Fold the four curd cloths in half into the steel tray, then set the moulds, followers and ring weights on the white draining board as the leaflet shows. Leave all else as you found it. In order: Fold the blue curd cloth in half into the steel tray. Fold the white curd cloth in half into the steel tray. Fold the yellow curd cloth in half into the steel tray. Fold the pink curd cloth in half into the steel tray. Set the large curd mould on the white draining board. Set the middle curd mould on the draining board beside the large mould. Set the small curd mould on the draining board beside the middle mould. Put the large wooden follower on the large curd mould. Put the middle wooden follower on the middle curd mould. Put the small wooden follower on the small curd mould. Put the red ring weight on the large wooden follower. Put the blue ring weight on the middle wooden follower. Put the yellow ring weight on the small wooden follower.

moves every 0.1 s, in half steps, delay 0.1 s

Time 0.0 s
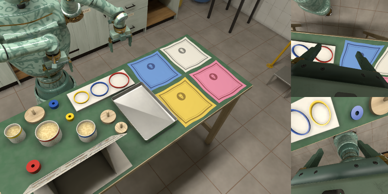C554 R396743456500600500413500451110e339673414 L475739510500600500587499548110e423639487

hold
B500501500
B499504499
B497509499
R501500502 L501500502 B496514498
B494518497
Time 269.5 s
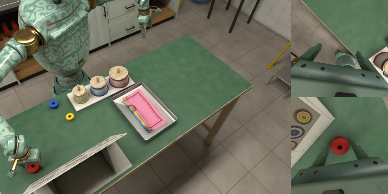C554 R386771338500600500401500489070e338701392 L515736546516599495467500406110e488705614

R499516498
R498508499498500499500
R498502501
hold
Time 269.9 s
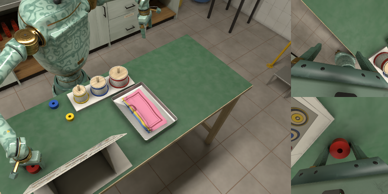C554 R386774338500600499401500489070e339702392 L515736546516599495467500406110e488705614

hold
R500500500500500500485
hold
hold
hold
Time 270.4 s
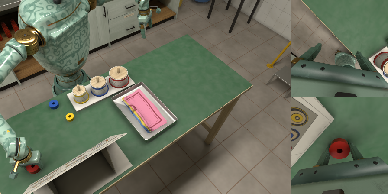C554 R386774338500600499401500489058e339702392 L515736546516599495467500406110e488705614

R501498502500500500490
R501498502500500500490
R501498502500500500490
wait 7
R499486504
R500474506502500501500
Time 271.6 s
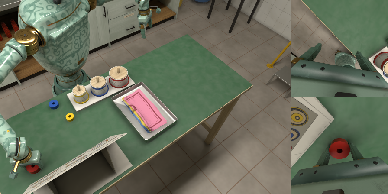C554 R386774338500600499401500489058e339702392 L515736545516599495467500406110e488705614

R500464508
R501460512
R503462518
R506464523
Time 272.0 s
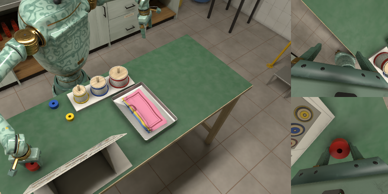C554 R386768339500600500401500489058e337701392 L515736545516599495467500406110e488705615

R512466530
R519466538
R525468547
R531468554
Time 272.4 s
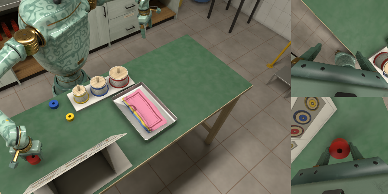C554 R388762345500600500401500489058e334699393 L515736545516599495467500406110e488705614

R535470559
R535470561
R537470560
R537472560
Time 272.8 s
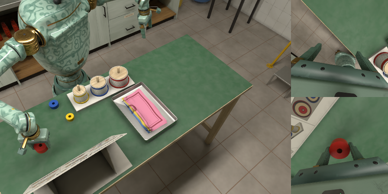C554 R396755359500600500401500489058e333698394 L515736545516599495467500406110e488705614

R542474563
R545474564
R547474566
R548474568e530494488
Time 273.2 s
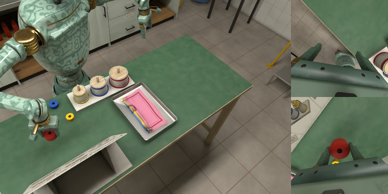C554 R405750371500600500401499489058e336698392 L515736545516599495467500406110e488705614

R553474570e537488485
R553474570e544492488
R555478572e548496487
R556480574
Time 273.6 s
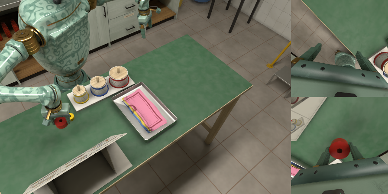C554 R416745386499600500401499489058e345697390 L515736545516599495467500406110e488705614

R556478574
R554480574
R554480574
R556482576
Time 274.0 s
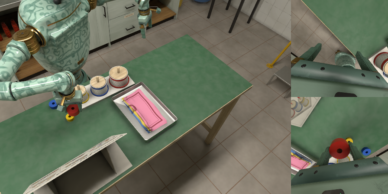C554 R426742399499600500401499489058e355696388 L515736545516599495467501406110e488705614

R556480574
R556482574
R555482572
R553484572
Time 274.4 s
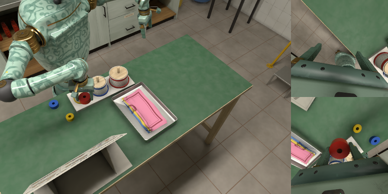C554 R440739417499600500401499489058e376695389 L515736545516599495467501406110e488705614

R551484571
R550486569
R548488568
R545492566
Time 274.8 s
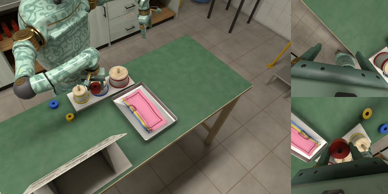C554 R449737430499600500401499489058e389694392 L515736546516599495467501406110e488705614

R543494565
R541496565
R537496565
R534496561
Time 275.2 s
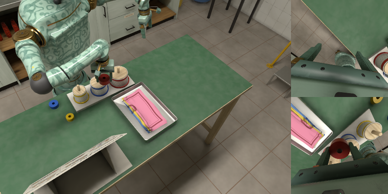C554 R459736444499600500401499489058e404693399 L515736545516599495467501406110e488705614

R531496560e549508536
R528498557
R525498553
R524496549
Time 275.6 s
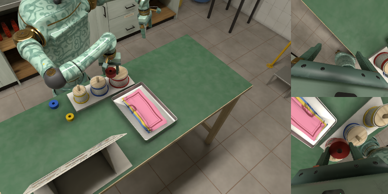C554 R466736458499600500401499489058e417694409 L515736546516599495467500406110e488705614

R521496546
R518498543
R516502537
R513506532
